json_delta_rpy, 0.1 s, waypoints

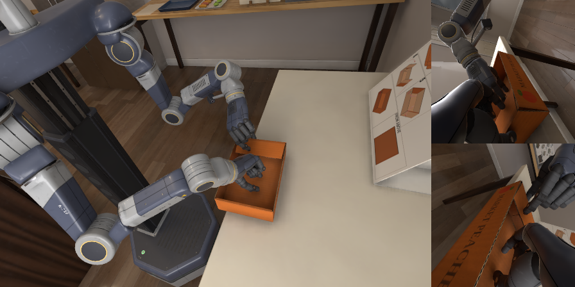R 533 21 14, 51 4 -86, -4 100 2, 17, tips 12 27 123, 14 74 124, 6 44 67, -10 41 59, -21 40 54. L 484 133 61, 56 -15 -81, 3 99 -16, 25, tips 15 -20 124, 15 -75 125, 6 -43 74, -10 -40 66, -22 -39 60. Base. Camera 661 -337 600, -38 59 -72, 91 36 -19

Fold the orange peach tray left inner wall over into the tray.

{"right": {"position": {"x": -0.1, "y": -3.6, "z": -12.2}, "rotation": {"roll": -1.3, "pitch": 0.8, "yaw": -0.1}, "grip": 0.25, "thumb": {"thumb_x": 3.0, "thumb_y": -7.1, "thumb_z": 1.9}, "index": {"index_x": 1.0, "index_y": 0.0, "index_z": 0.9}, "middle": {"middle_x": 0.3, "middle_y": 0.0, "middle_z": 3.0}, "ring": {"ring_x": -0.4, "ring_y": 0.1, "ring_z": 3.1}, "little": {"little_x": 0.0, "little_y": 0.0, "little_z": 2.0}}, "left": {"position": {"x": 1.0, "y": -0.7, "z": -1.6}, "rotation": {"roll": 0.1, "pitch": 0.1, "yaw": 0.0}, "grip": 0.25, "thumb": {"thumb_x": -0.3, "thumb_y": 0.2, "thumb_z": 0.2}, "index": {"index_x": 0.8, "index_y": 2.1, "index_z": -0.5}, "middle": {"middle_x": -0.1, "middle_y": 0.0, "middle_z": 0.6}, "ring": {"ring_x": -0.8, "ring_y": -0.1, "ring_z": 0.1}, "little": {"little_x": 0.4, "little_y": 0.0, "little_z": -1.7}}, "base": {"forward": -0.2, "left": 0.4, "turn_left": 0.0}}
